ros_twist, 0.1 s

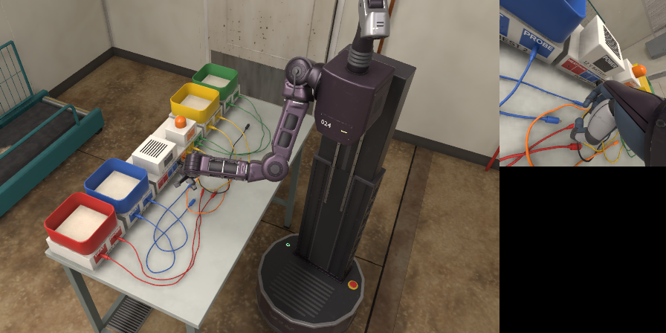R 356 -411 88, -14 15 -98, -31 -95 -10, 13, tips 14 22 90, 14 57 92, 6 37 62, -8 34 55, -18 33 50. Base. Camera 1118 382 1262, -58 -41 -70, -60 80 4

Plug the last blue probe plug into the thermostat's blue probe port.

twist: {linear: {x: 0.000, y: 0.000, z: 0.000}, angular: {x: 0.00, y: 0.00, z: 0.00}}
gripper: {position: 0.013}
thumb: {thumb_x: 0.000, thumb_y: 0.000, thumb_z: 0.000}
index: {index_x: 0.000, index_y: 0.000, index_z: 0.000}
middle: {middle_x: 0.000, middle_y: 0.000, middle_z: 0.000}
ring: {ring_x: 0.000, ring_y: 0.000, ring_z: 0.000}
little: {little_x: 0.000, little_y: 0.000, little_z: 0.000}
cmd_vel: {linear: {x: -0.039, y: -0.020}, angular: {z: 0.05}}
